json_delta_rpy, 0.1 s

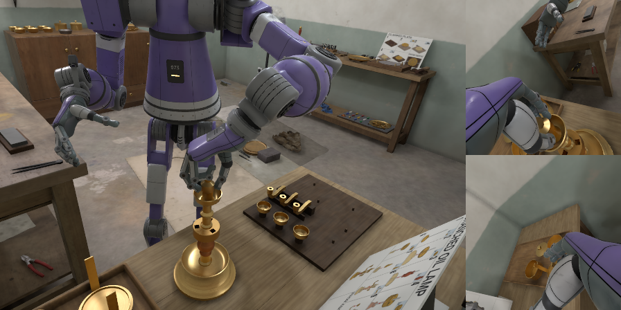R 395 -120 1044, 44 85 -29, 77 -52 -36, 96, tips 15 -12 123, 21 106 124, 4 106 125, -13 107 122. L 496 146 1014, 0 0 -100, -9 100 0, 23, tips 15 -27 124, 24 -64 125, 6 -65 125, -10 -40 66. Base. Camera 1003 184 1365, -87 1 -49, -2 100 7

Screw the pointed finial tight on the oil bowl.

{"left": {"grip": 0.19, "thumb": {"thumb_x": 0.0, "thumb_y": -7.0, "thumb_z": -1.4}, "middle": {"middle_x": 0.5, "middle_y": 4.0, "middle_z": -0.7}}}
